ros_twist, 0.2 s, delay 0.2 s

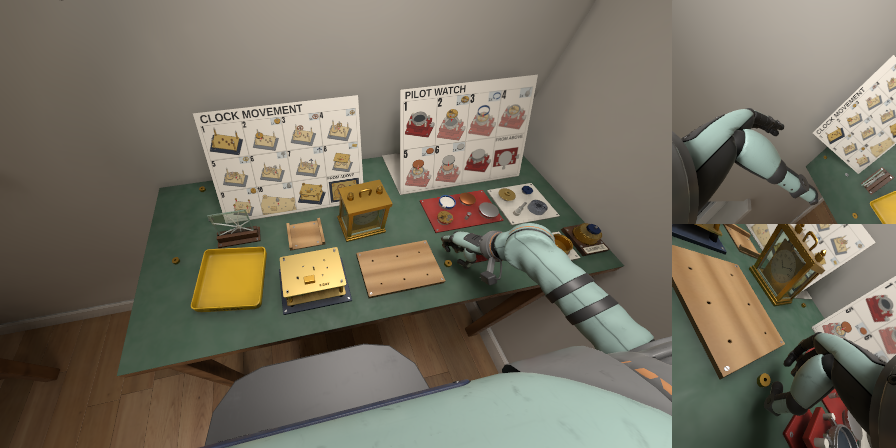R 339 -380 39, 0 0 -100, 94 34 0, 16, tips 14 19 90, 14 59 92, 6 36 62. L 536 193 565, 0 0 -100, -100 0 0, 81, tips 13 10 103, 18 -89 104, 3 -90 105. Base. Head -12 53. Camera 73 -16 652, 57 -12 -81, -21 -98 0

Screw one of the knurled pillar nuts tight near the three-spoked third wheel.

right_twist: {linear: {x: 0.000, y: -0.002, z: -0.033}, angular: {x: 0.00, y: 0.00, z: 0.00}}
right_gripper: {position: 0.015}
right_thumb: {thumb_x: 0.000, thumb_y: 0.000, thumb_z: 0.000}
right_index: {index_x: 0.000, index_y: 0.000, index_z: 0.000}
right_middle: {middle_x: 0.000, middle_y: 0.000, middle_z: 0.000}
left_twist: {linear: {x: 0.000, y: 0.000, z: 0.000}, angular: {x: 0.00, y: 0.00, z: 0.00}}
left_gripper: {position: 0.081}
left_thumb: {thumb_x: 0.000, thumb_y: 0.000, thumb_z: 0.000}
left_index: {index_x: 0.000, index_y: 0.000, index_z: 0.000}
left_middle: {middle_x: 0.000, middle_y: 0.000, middle_z: 0.000}
cmd_vel: {linear: {x: 0.000, y: 0.000}, angular: {z: 0.00}}
head: {pan: 0.00, tilt: 0.00}
